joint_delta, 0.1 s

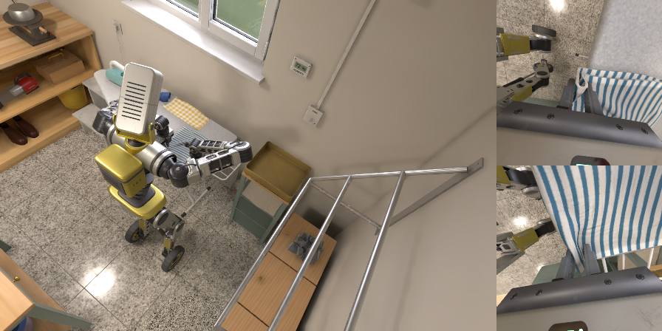R joints 100 33 -125 132 -106 63 12, 290 -116 902, 3 0 -100, 100 -1 3, 19. L joints 48 40 -71 132 -123 102 172, 292 118 903, 4 0 -100, 100 -1 4, 19. Torso joints 462. Base. Camera -404 -664 2195, 56 20 -80, 54 -82 18

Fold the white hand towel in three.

R501501501501502501499500 B500500500
